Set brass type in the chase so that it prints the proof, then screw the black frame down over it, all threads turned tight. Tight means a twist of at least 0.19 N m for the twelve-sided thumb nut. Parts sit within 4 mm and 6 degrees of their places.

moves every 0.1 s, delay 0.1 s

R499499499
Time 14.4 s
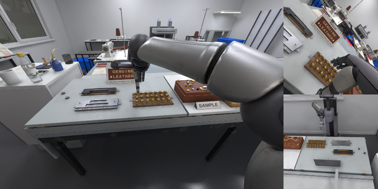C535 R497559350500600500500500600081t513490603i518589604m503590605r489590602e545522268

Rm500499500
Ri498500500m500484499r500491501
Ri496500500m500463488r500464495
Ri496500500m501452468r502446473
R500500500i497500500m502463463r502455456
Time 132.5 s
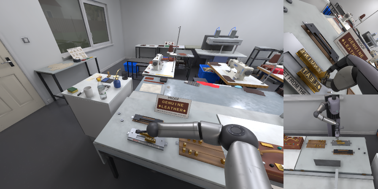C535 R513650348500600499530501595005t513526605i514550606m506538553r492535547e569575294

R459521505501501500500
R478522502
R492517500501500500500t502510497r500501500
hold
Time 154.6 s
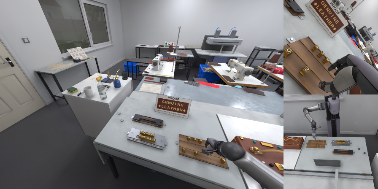C535 R601648319499600500531500595020t513517605i513562605m505537562r492533555e609591223

R559512480
R540519487
R521518493
hold
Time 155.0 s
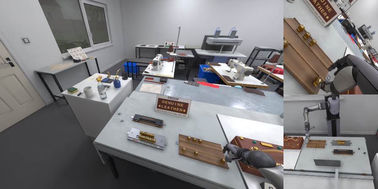C535 R620653313499600500531500595020t513517605i513562605m505537562r492533555e608593218

hold
hold
hold
hold
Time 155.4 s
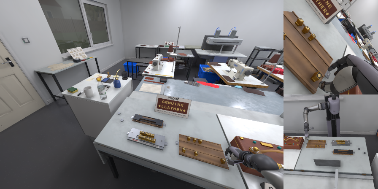C535 R621655312500600500531500595020t513517605i513562605m505537562r492533555e608593218

hold
R498499501
R498500502
hold
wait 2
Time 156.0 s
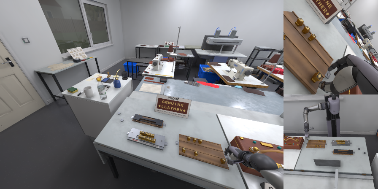C535 R621655313500600500531500595020t513517605i513562605m505537562r492533555e608593218

R499499500
hold
R498501500t500505500i500495500
R496510501t500506500
R494519501500499500500i500494500
R495520501t500505500i500494500
R497516501t500504500i500494500
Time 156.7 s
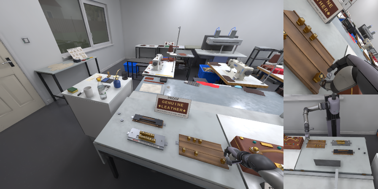C535 R620658313500600500531500595012t513522605i513556606m505537562r492533555e608592220

Rt499504500i500494500
Rt500505500i501494500
Rt500501500i501497500
Rt501505498i501495498m500500499r500500499
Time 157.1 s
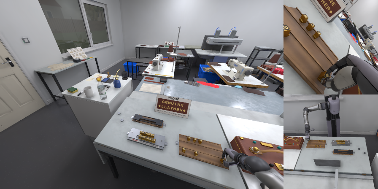C535 R620661313500600500530500595006t513526605i513551606m505537562r492533555e608592221

Rt501509497i501491496m500500497r500500498
Rt501510497i501490497r500500497
Rt501510497m500500497
R499499500500499500500m500500497r500500498
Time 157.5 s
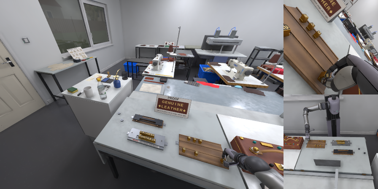C535 R620661313500600500530500595005t513526604i513550605m505537560r492534553e608592221

Ri502491497r500500498
R499497500m500500497r500500498
R499485500
R495471501500501500500m500500498r500500498
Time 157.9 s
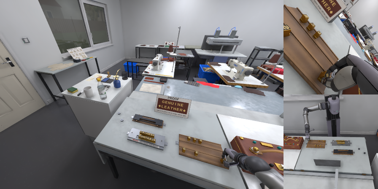C535 R620661313500600500530500596005t513526604i514550606m505537557r492534551e608592220

R477464507m500500498r500500498
R455465513
R436475520m500500498r500501498
R424486524
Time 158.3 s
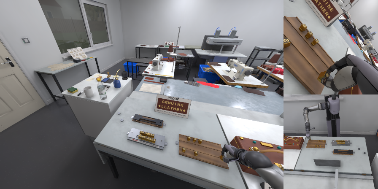C535 R612651316500600500530500595005t513527604i514550606m506537555r492534549e608591221

R418494526
R416498526
R415499525m500501499r499501499
R415500525
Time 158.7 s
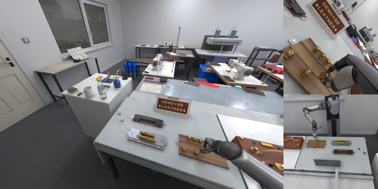C535 R586649324500600500530500595005t513527604i514550606m506537553r492535548e609583239

R415500525
R415500525
R414499525e458480579
R414499525
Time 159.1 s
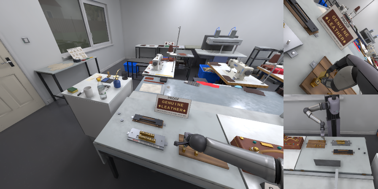C535 R559649332500600499530500595005t513527604i514550606m506538553r491535547e600573265

R413499525
R413500525
R413499525t502509498r500501500
R414499524e430506547
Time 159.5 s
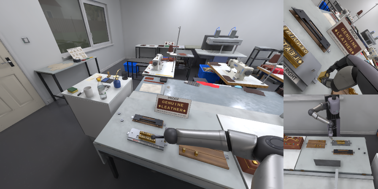C535 R532649341500600499531501595005t513527604i514550606m506538553r491535547e581571286

R414499524e428509539
R416501523e426513532
R425507521e431516524
R437515517e441520516
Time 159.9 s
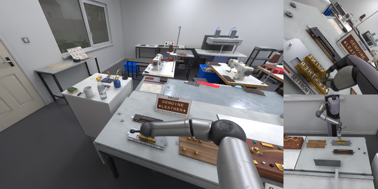C535 R506649349500600499531501595005t514526605i514550606m506538553r491536547e558574298

R459521510
R479522505
R493516501
R498509499
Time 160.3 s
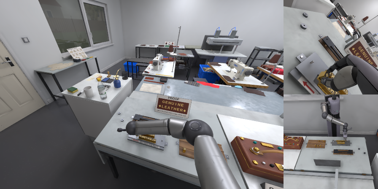C535 R493656353500600499531501595005t514526605i514550606m506538553r491536547e548580300

R499503499501500500500
hold
hold
hold
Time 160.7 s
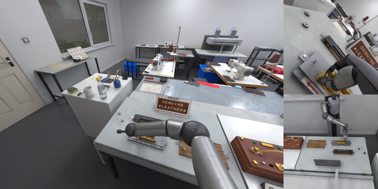C535 R492657353500600500531500595005t514526605i514550606m506538553r491536547e547580300

hold
R500499499
R501499498
hold
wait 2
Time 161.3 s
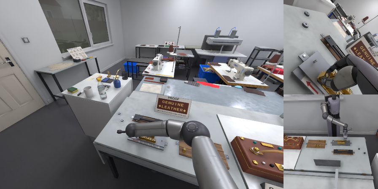C535 R493657353500600500531500595005t514526605i514550606m506538553r491536547e547580300

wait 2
R502499498
R504500497
R506500496501501500500
R504502497
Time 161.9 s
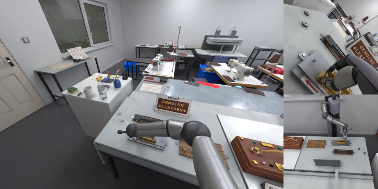C535 R494658352500600500531500595005t514526605i514550606m506538553r491536547e549580300

R502504498
R500506499
R500506499
R500504499
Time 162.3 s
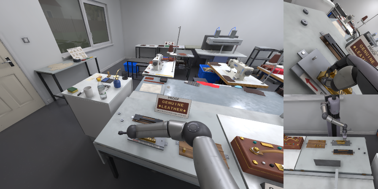C535 R495659352500600501531499595005t514526605i514550606m506538553r491536547e549581300

R500502499
hold
hold
hold
Rt501505499i500495499
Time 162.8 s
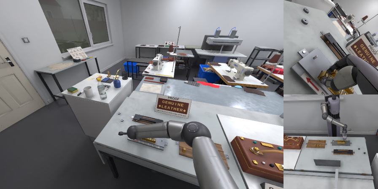C535 R495660352500600501531499595005t514526605i514550606m506538553r491536547e549581300

Rt499500500i500499500
R499499499500499499500t500498500i500501500
R499498499t500497500i500503500
R499493499t500496500i500504500
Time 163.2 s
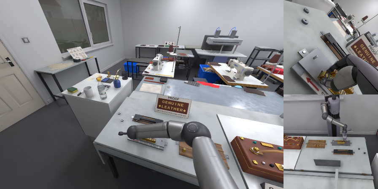C535 R495660352500600501531499595008t514524605i514552606m506538553r491536547e548581300

R500487499500501500500t500493500i500508500m500500502r500499502
R500479499t499496500m500500505r500499504
R500472499i499504499r500499504e508486498
R499464499m500500505r500499505e510483497
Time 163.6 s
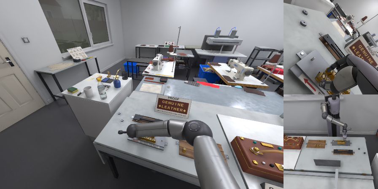C535 R495655352500600501531499595017t513519605i514559606m506538557r491535550e549578300

R499461499499500500500m500499504r500499504
R499470499m500499504r501499504
R500482500m500499503
hold
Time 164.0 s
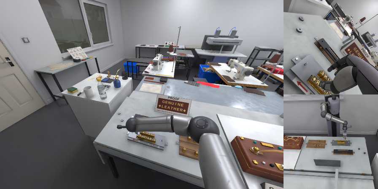C535 R495645352500600500531500595017t513519605i513559605m506537561r492534555e551573299

Rr500500501
R499499499
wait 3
R499500499
hold
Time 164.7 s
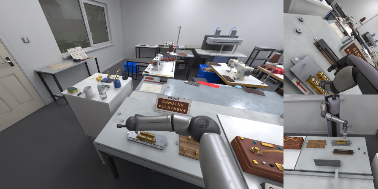C535 R495644352500600500531500595016t513519605i513559605m506537562r492534556e551572299

hold
Rt500499500i500502501m500500501
R499499499t500493501i501509502m499501509
Rt500483501i502516502m498512530
Rt500475499i504524499m497534540
Rt500477498i506521498m500550533
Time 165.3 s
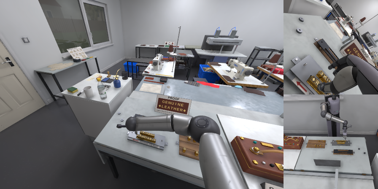C535 R494644352500600500531500595043t513505606i515576607m504546590r492534556e551572299

Rt500485497m501538515
Rm502522502
Rm501510499
hold
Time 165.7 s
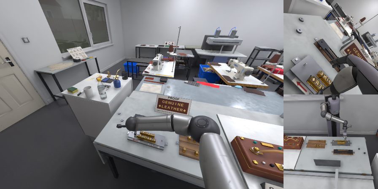C535 R494644352500600500531500595081t513490603i519587605m505586605r492534556e551572299

Rt500499500
hold
hold
B502503499
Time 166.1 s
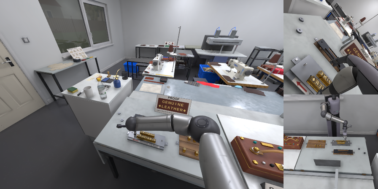C535 R494644352500600500531500595081t513489603i519587605m505589605r492534556e551572299

B505511496
B510522493
B516532490
B520540488
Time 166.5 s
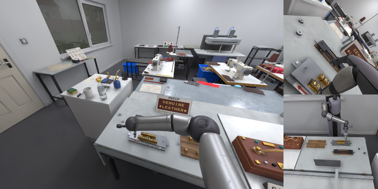C535 R494644352500600500531500595081t513489603i519587605m505589605r492534556e550572300

R498501501500500500500 B524547485
B527553483
B529557481
B529559481
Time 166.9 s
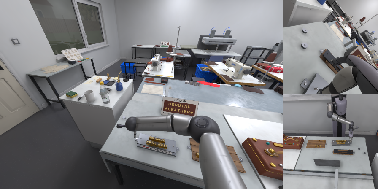C535 R494644352500600500531500595081t513489603i519587605m505589605r492534556e553572298

B529560481
B529558482
B528554483
R500499500 B525549484
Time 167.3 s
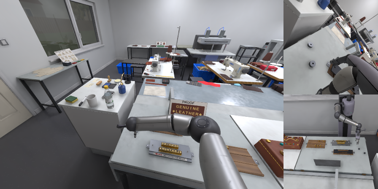C535 R495644352500600500531500595081t513489603i519587605m505589605r492534556e552572299

B521543486
B517535489
B513525492
B508515495
